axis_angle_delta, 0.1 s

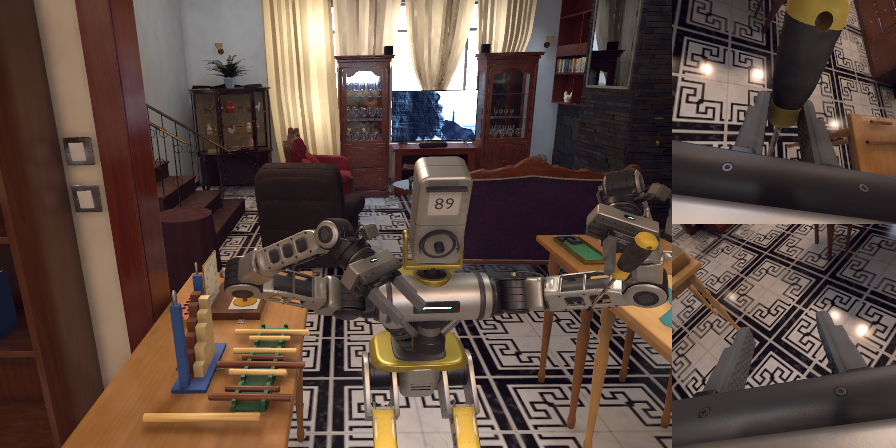R 431 -129 1145, 61 61 -50, 70 -71 0, 58. L 441 242 1213, 74 -37 -56, -24 -92 30, 26. Base. Camera 1231 -269 1553, -96 2 -29, 2 100 -2

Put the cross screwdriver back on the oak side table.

right position: 0.0 0.0 0.0
left position: 0.0 0.0 0.0; gripper: 0.0
